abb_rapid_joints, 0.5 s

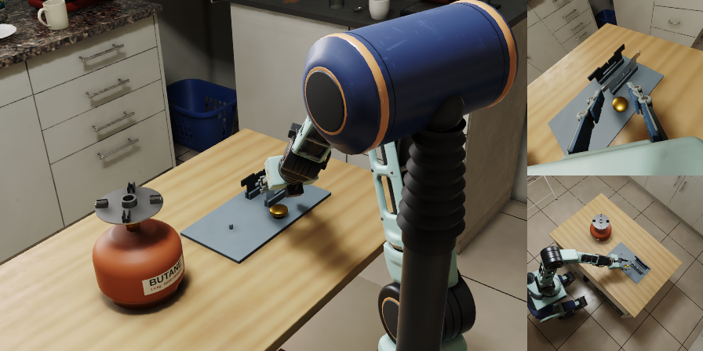R joints 7 16 -1 127 40 -15 150, 595 -128 100, 71 -27 -65, -36 -93 0, 52. Torso joints 227. Base. Camera -485 600 894, 73 -46 -51, -56 -83 -4
MoveAbsJ [7.1,15.8,-0.9,127.1,39.7,-15.4,150.2], vmax, fine, tool0;
g_MoveTo 52.0;
Set_torso [227.5];
Set_base [0.0,0.0,0.0];

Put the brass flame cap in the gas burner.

MoveAbsJ [13.0,23.1,5.8,128.5,30.1,-23.8,159.2], vmax, fine, tool0;
Set_base [-0.2,0.0,0.0];
